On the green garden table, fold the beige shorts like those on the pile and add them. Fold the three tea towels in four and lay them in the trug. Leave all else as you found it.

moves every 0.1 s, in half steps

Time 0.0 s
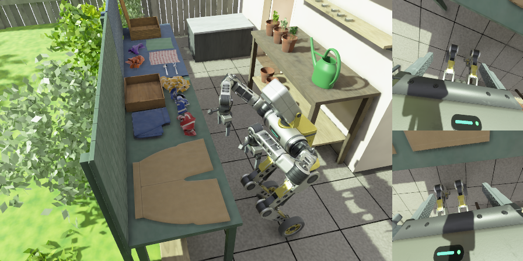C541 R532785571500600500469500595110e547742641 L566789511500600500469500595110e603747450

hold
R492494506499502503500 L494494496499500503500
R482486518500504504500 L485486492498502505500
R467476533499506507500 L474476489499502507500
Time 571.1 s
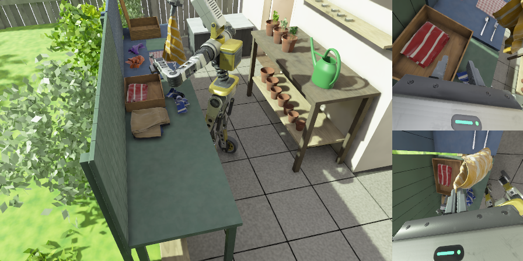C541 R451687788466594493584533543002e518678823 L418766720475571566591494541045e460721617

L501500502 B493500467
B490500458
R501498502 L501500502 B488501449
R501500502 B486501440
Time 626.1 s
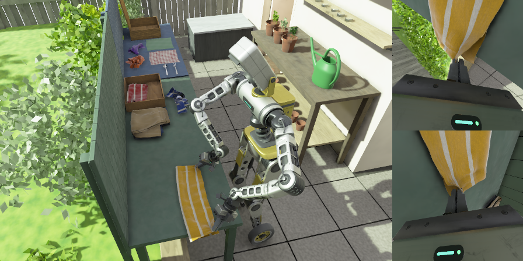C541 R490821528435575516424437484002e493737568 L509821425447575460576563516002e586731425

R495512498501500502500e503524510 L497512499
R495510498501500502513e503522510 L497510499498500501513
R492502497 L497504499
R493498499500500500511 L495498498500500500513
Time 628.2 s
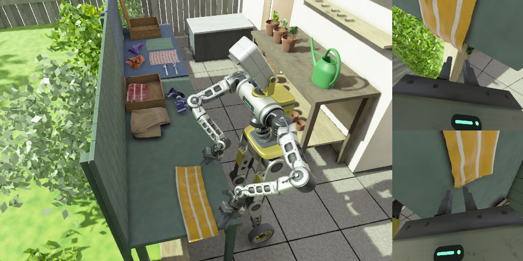C541 R499815530448584512415450482026e490736575 L519816427457585469585550518026e596725424

R500482504 L502486495513490498500
R500472509498498496500 L501476493520484499500
R503464510498496492500e484466522 L500470491527480500500
R502460513498496492500 L501468488529480499500
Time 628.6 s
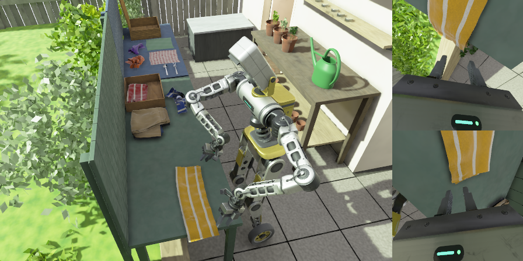C541 R500809532451587510414453481026e487732578 L519810425461589478582545536050e600723424

R499460512499496494500 L500468491529480499500
R499462512499496494500 L500470491530478498500
R498462514498498492500 L498472492530478498500
R498462514496498493500 L498474492529480499500
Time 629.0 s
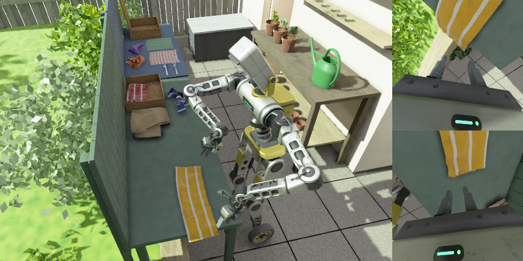C541 R499800535455589508412458480026e485726584 L519804423464593492575534557050e603721424

R498462514497496495500 L496476493530480501500
R498464514499496494500 L496482493531478500500
R496464513498496492500 L496486493530478498530
R495466516498496492500 L495492496529480499500
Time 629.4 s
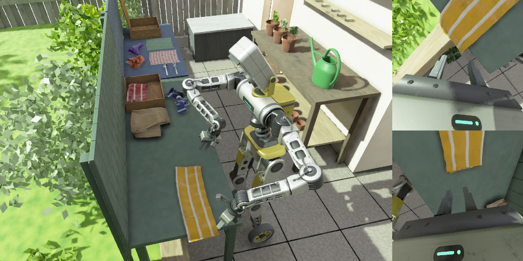C541 R499792538460591504410462478026e483720591 L518800421465593507564519574065e604721424

R497466515499498494500 L494494496529480499500
R497466515499498494500 L494496496530478498500
R495466516499498494500 L494498496530478498500
R491466518497498495500 L493498495529480499500
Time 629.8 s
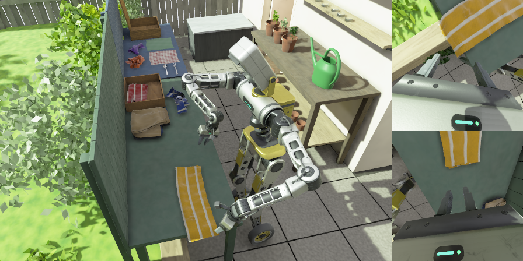C541 R498785542464593503409466477026e482716599 L517799421464590522552500586080e602721424

R491466518498498496500 L493496495529480499500
R492468520500496496500 L491496496530480501500
R491468518499496494500e504472538 L490496494530478501500
R489468519499498494500e505474540 L490496494529478499500
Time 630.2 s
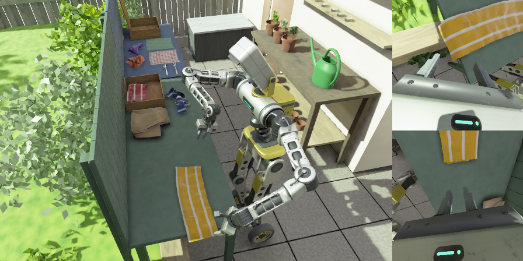C541 R496778546468595501408469475026e482711607 L515798419459584535538480591080e599722424

R489466519499498494500 L491496496529480499500
R488468520499498494500 L489496497529480499500e481500498
R486468521497498495500 L490496494530478498500
R487470523497496495500 L487494493529478499500
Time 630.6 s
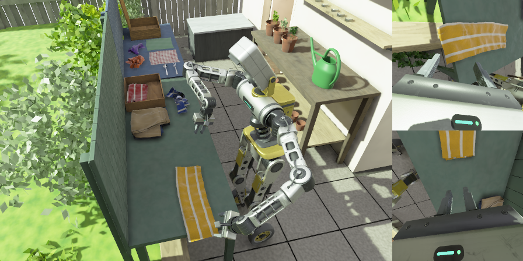C541 R493770550472596499408473474026e484707616 L513797418454576546523460589080e595723424

R487470523499496494500 L488496495529480499500
R486468521500498496500 L487496496530480501500
R484470522500498496500 L487496493530478501500
R483472524497498495500 L487496493529478499500e489524501
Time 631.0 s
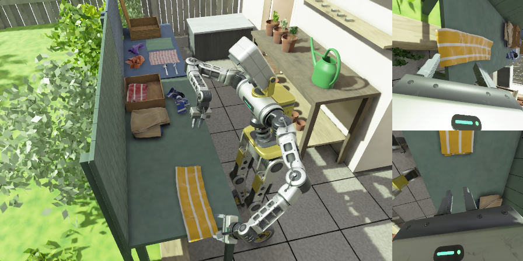C541 R490764555476597497407476472026e486705625 L510796417446565554509441580080e592726424

R483472524497498495500 L486496494530480498500e488528504
R483470524499496494500 L486496494530480498500e489524505
R481470523499496494500 L484494495529480499500e494528505
R479472524499498494500 L484496495529478499500e498534505
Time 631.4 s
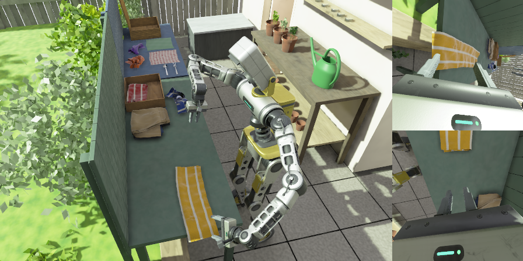C541 R486757560480598495407480470026e490704634 L507795416438553558497425566080e590732425

R482474525500498496500 L486498494529480499500e500536509
R486480521498498496500 L487496493522484500500e499530507
R489486514 L491498496515488499500e500520504
R493492508499500498500 L495498498509492500500
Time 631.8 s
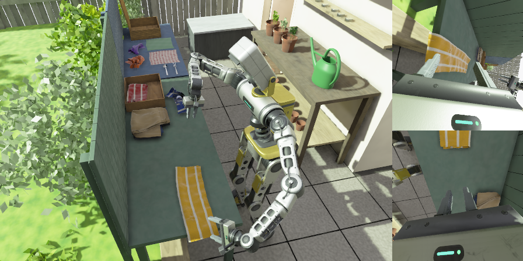C541 R483754564483598494407482469026e493704639 L504795415432545558490416553080e589738426

hold
hold
L500500500
L500502500
R500508500e499506498 L500508500e498508501
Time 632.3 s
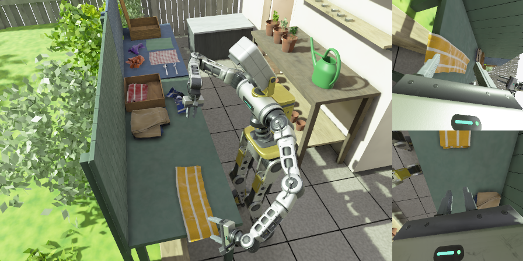C541 R483754564483598494407482469026e493704639 L504795414431544558490415552080e590738426

R500520500e500518500 L500520500e500520500
R500534500e500532500 L500534500e500534500
R500544500e500542500 L500544500e498542501
R500548500e500544500 L500548500e496544502
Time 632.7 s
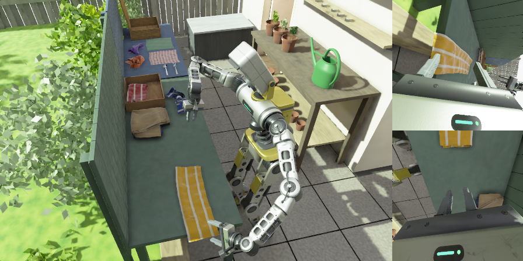C541 R483762564483598494407482469026e493710639 L504803414431544558490415552080e589745426

R500546500e500542500 L501546502e496544502
R500536500e500536500 L500536500e498536501
R500530500e500532500 L500532500e499532498
R500534500e500534500 L500534500e499536498
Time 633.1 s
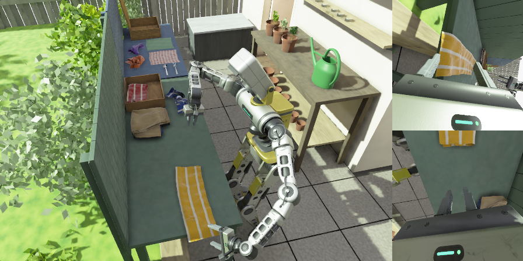C541 R483770564483598494407482469026e493718640 L504811414431544558490415552080e589753426

R500536500e500536500 L500536500e500536500
R500534500e500536500 L500534500e500536500
R500532500e500534500 L498532501e500534500
R500534500e500534500 L500534500e499534498
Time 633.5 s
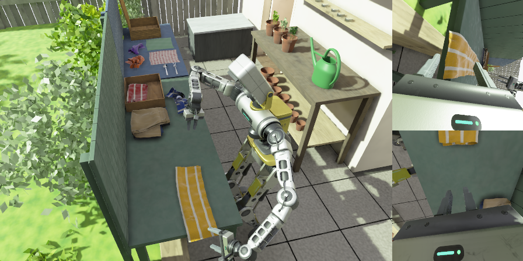C541 R483777564483598494407482469026e493726640 L504819415431544558490415552080e589761427

R500536500e500536500 L500536500e499536498
R500536500e500536500 L500536500e502536499
R500536500e500536500 L500536500e500538500
R500532500e500534500 L500532500e502534499
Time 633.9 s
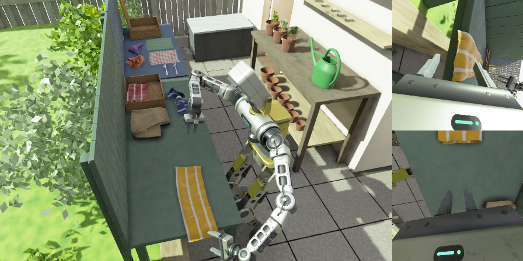C541 R483785564483598494407482469026e493734640 L504827414431544558490415552080e589769426

R500522500e502528499 L500522500e505526497
Re502514499
hold
hold
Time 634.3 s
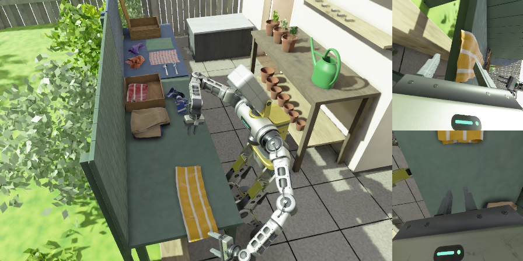C541 R483787564483598494407482469026e493737639 L504828414431544558490415552080e590772426

hold
hold
L498502501
L497504504503500501500
L495506507
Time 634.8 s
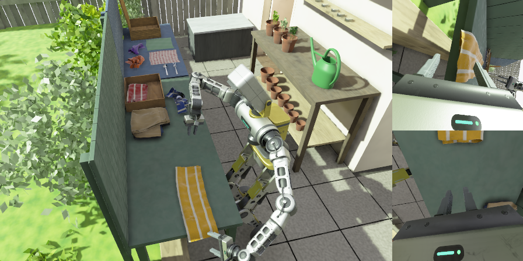C541 R483787564483598494407482469026e493737639 L504829415431543558490415551080e589773426

L495506507505498502500
L494504510505498502500
L494504510505498502500
L493504508
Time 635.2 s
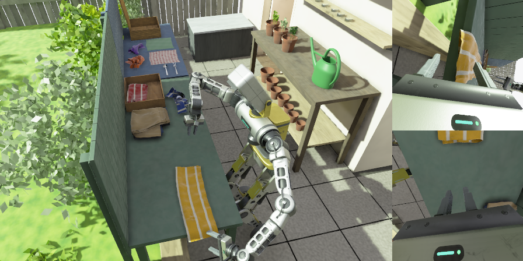C541 R483787564483598494407482469026e493737640 L502830417430540559490413548080e589774427

L493506508503500501500
L493504508505498502500
L493504508505498502500
L493504508505498502495
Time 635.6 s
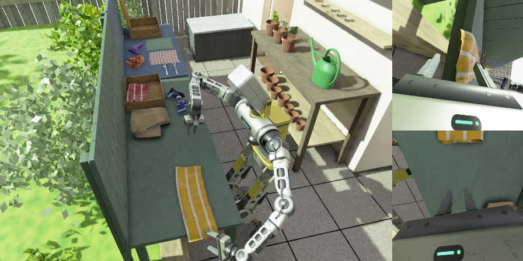C541 R483787564483598494407482469026e493737640 L501830418429537559491411545080e589776427

L493502508
L494502510504500503500
L492500511505500502500
L492500511505498502500
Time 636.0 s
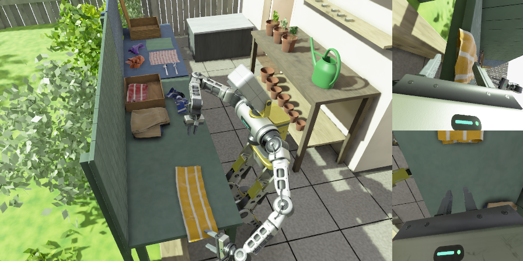C541 R483787564483598494407482469026e493737640 L499831421428534560492410542075e588778428

L493500508505498502500
L493500508
L493500508503498501500
L492500511504498503500
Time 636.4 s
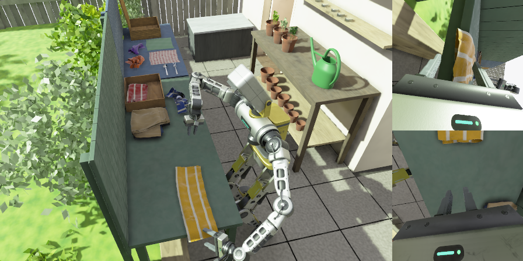C541 R483787564483598494407482469026e493737640 L498831423427532560492408539075e588780428

L494500510
L491498509503500501500
L493498508504500500500
L493500508
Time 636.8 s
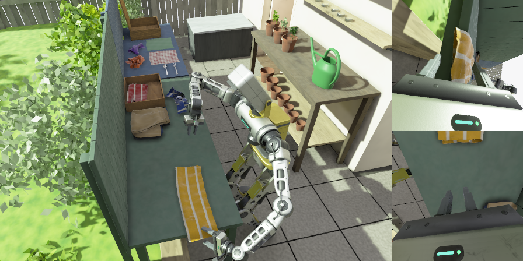C541 R483787564483598494407482469026e493737640 L496830425426530561493407537075e588781429

L493500508503498501500
L491498509503498501500
L494498510503500501500
L494498510503500501500
